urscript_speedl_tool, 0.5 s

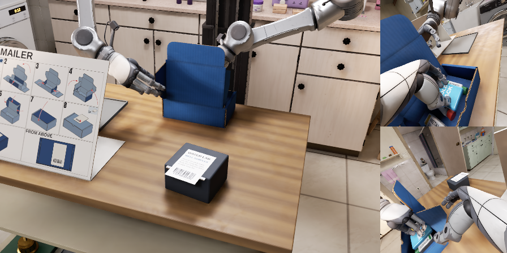R -98 473 1050, 77 56 31, 33 8 -94, 76, tips 11 5 134, 26 97 135, 7 97 135, -11 43 71. L 28 547 1123, -15 99 6, 85 10 52, 29, tips 15 -28 134, 25 -73 135, 7 -73 135, -10 -43 71. Base. Camera 1410, 1 51 86, 100 -1 0

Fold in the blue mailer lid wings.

speedl(in_tool([0.012, -0.021, 0.012, 0.01, -0.02, -0.02]), a=5) # right
rq_move(69) # right
set_thumb([0.000, 0.000, 0.000]) # right
set_index([0.000, 0.000, 0.000]) # right
set_middle([0.000, 0.000, 0.000]) # right
set_ring([0.000, 0.000, 0.000]) # right
speedl(in_tool([0.000, 0.000, 0.000, 0.00, 0.00, 0.00]), a=5) # left
rq_move(158) # left
set_thumb([0.000, 0.000, 0.000]) # left
set_index([0.000, 0.000, 0.000]) # left
set_middle([0.000, 0.000, 0.000]) # left
set_ring([0.000, 0.000, 0.000]) # left
set_base([0.000, 0.000, 0.000])
